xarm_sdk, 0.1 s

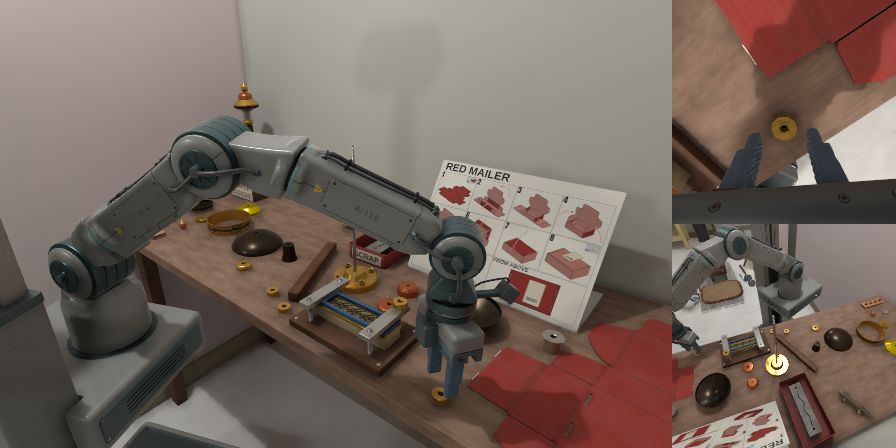R 68 -643 48, 0 1 -100, -84 -54 0, 43. Base. Camera -451 -653 528, 87 29 -40, 31 -95 -3
arm.set_servo_cartesian([67.7, -642.9, 48.4, -179.8, 0.6, -57.1])
arm.set_gripper_position(328)
base.move(0.0, 0.0, 0.0)

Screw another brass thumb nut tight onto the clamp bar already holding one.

arm.set_servo_cartesian([67.7, -643.0, 39.2, -179.8, 0.6, -57.2])
